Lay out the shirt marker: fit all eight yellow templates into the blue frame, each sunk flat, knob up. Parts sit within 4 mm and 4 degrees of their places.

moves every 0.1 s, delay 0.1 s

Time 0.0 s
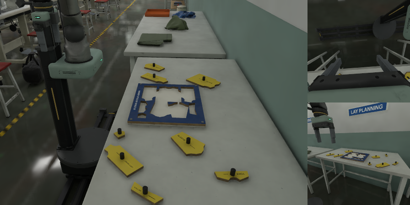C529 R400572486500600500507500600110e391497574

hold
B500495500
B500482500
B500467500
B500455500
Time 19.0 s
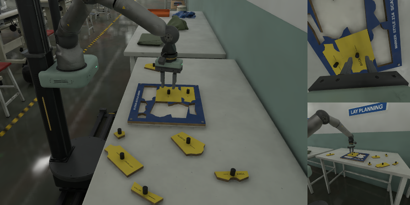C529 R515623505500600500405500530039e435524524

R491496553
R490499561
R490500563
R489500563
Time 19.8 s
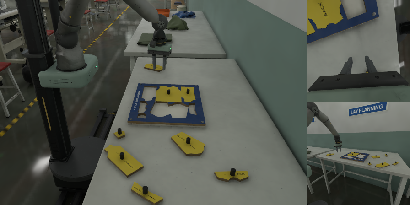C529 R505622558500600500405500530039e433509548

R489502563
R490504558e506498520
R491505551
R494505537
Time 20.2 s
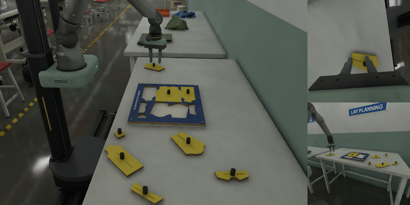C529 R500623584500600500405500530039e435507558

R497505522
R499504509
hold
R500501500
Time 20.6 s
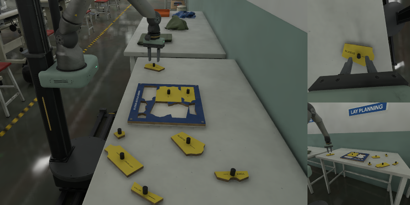C529 R499625590500600500405500530039e436508560

hold
hold
hold
R500504499
R499508499
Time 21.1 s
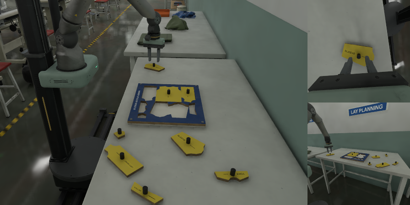C529 R499625590500600500405500530039e437508560

R499511500
R500512500
R501511499
R501508499
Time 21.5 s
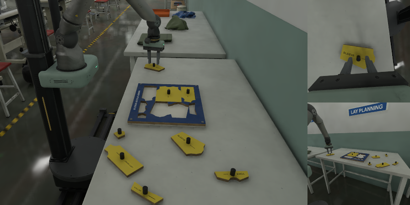C529 R499630589500600500405500530039e440510560

R500505500
R500503500
hold
R500500500
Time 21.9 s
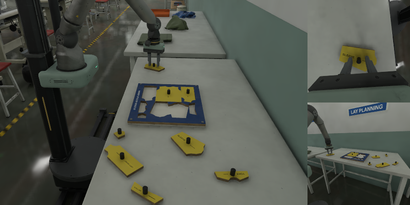C529 R499632589500600500405500530039e441511560

R500500500500500500461
hold
hold
hold
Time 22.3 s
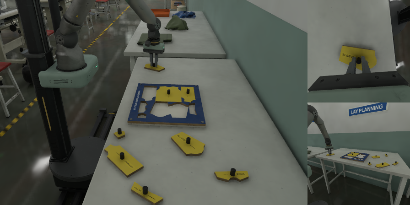C529 R499632589500600500405500530012e441511560

hold
hold
R500494500
R500486500
R500478499
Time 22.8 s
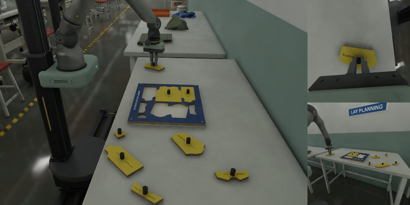C529 R499629589500600500405500530012e439510560

R501475495500501500500
R503478482500504500500
R506484468500507500500
R509492454500510500500
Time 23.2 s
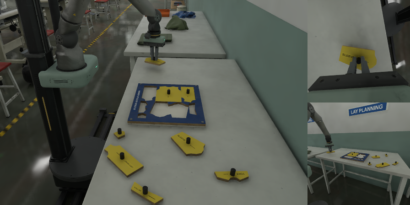C529 R501620582500600500407500536012e433506558

R511497443500512500500
R512500438500513500500
R512500437500514500500
R512500437500514500500
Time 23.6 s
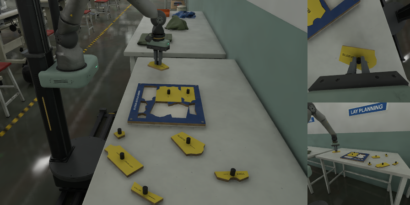C529 R506619555500600500415500553012e432508549

R512500438500513500500e504512475
R512500438499513500500e505514474
R512500437499514500500
R512500437500514500500
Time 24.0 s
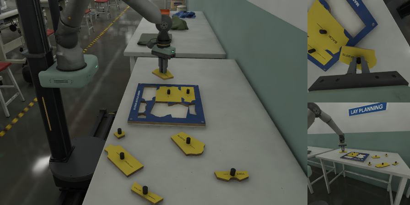C529 R512619528500600500428500570012e435514538

R512500437500513500500
R512500438499513500500
R511500438499514500500
R512501438500514499500
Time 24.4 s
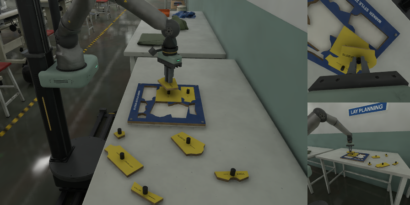C529 R517619500499600500444499583012e439524528

R512500438500513499500
R511500439499513500500
R511501444499512500500
R509503457499509500500
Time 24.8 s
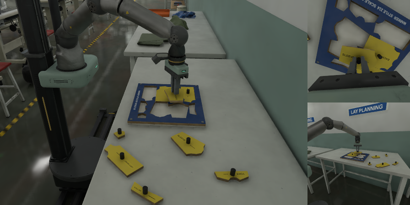C529 R522619474500600501461499592012e446541518

R506505471499506500500
R504507485499503499500
R502510494
R500510499
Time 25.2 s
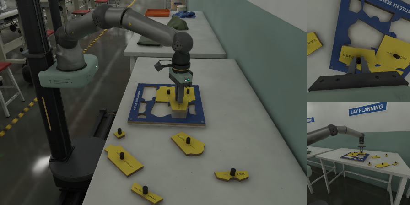C529 R524623466500600500467500594012e449550515

R500510500
R500507500
hold
R500501500
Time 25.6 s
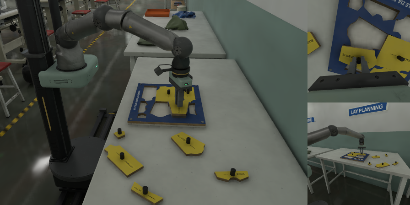C529 R524626466500600500467500594012e450551515

R500500500
hold
hold
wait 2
R500501500500501500500
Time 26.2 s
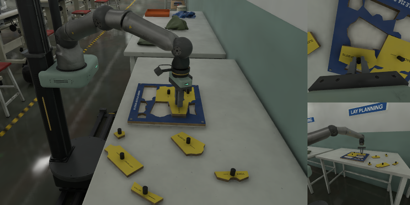C529 R524626466500600500467500594012e450551515

R500503500
R500504500
R500505500
R500505500
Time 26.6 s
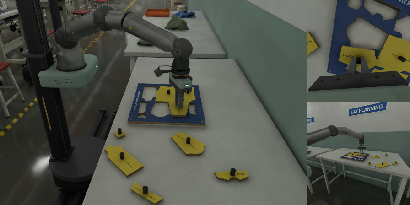C529 R524628466500600500467500595012e450552515

R500505500
R500505500
R500505500
R500503500
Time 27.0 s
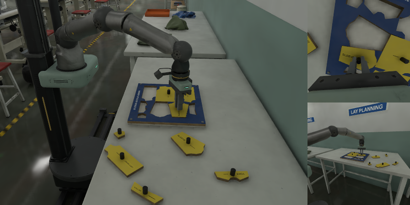C529 R524630466500600500467500595012e450552515

hold
hold
R500501500500500500526
hold
hold
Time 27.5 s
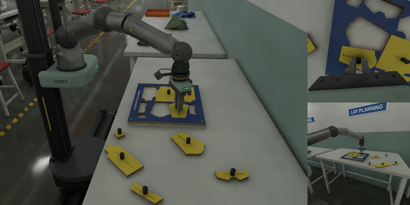C529 R524630466500600500467500595039e450553515

hold
R500496500
R500491500
R500484500
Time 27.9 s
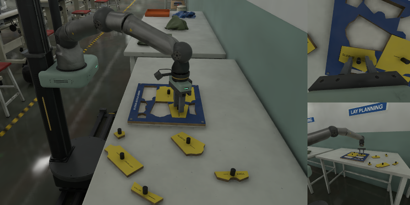C529 R524629466500600500467500595038e450552515

R500477500
R500476500
R500481500
R500488500
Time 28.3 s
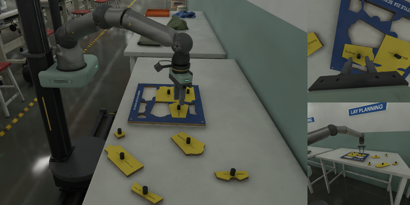C529 R524620466500600500467500595038e449549516

hold
hold
hold
R500500500 B500499500
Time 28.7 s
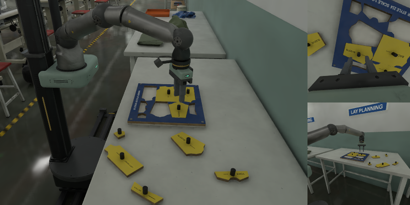C529 R524618466500600500467500595038e449549516

B500493500
B500484500
B500474500
B500466500
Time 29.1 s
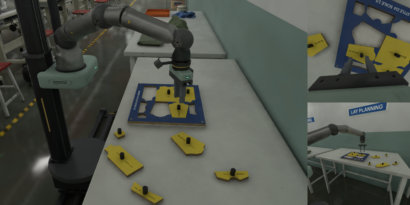C529 R524618460500600500467500595038e449549510

B500459500
B500453500
B500447500
B500441500
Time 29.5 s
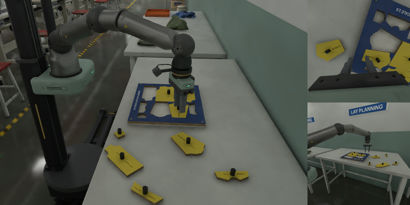C529 R522618439500600500467500595038e447549490

B500437501
B500434501
B500432500
B500431500
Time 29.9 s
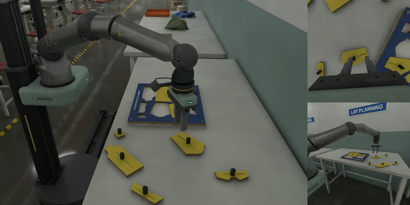C529 R520618411500600500467500595038e445549461

B500431500
B500432500
B500434500
B500437500
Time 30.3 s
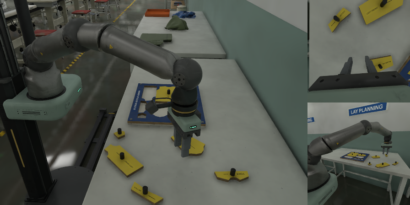C529 R518618380500600500467500595038e443549431

B500442501
B500447501
B500454500
B500460500
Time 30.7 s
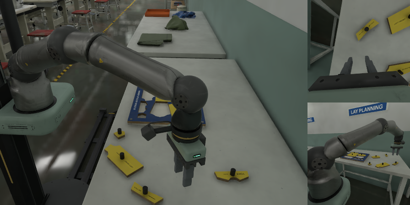C529 R517618357500600500467500594038e442549407

B500468500
B500475500
B500484500
B500492500
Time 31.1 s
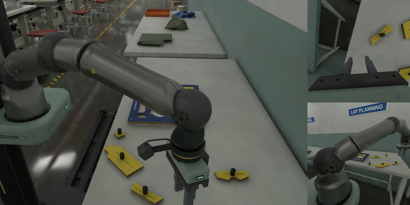C529 R516618345500600500467500594038e441549396

hold
hold
hold
hold
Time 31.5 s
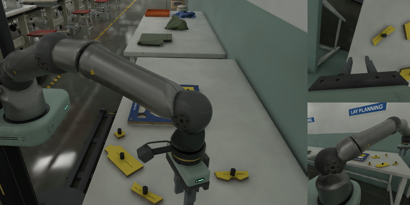C529 R516618345500600500467500594038e441549395

R498500502
R494501505
R485502512
R477504519
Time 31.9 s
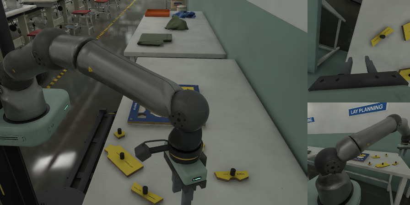C529 R513619348500600500467500594038e438543396

R469506526
R465509528
R467509526
R472509522
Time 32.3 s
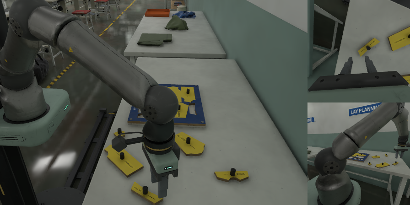C529 R498622359501600499467501594038e427526401

R482509515
R491507508
R497504502
R499502500
